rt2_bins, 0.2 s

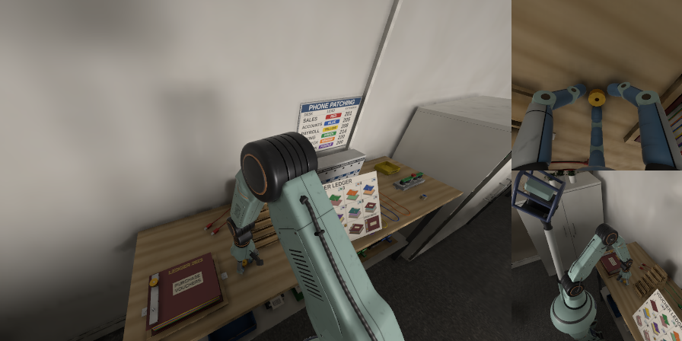R 408 70 16, -1 0 -100, 13 99 -1, 38, tips 0 -27 147, 24 13 146, -24 14 146. Base. Camera 50 174 738, 75 -33 -57, -40 -91 0

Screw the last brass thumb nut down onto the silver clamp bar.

0 128 128 127 128 128 128 187 128 128 128 128 128 128 128 128 128 128 128 128
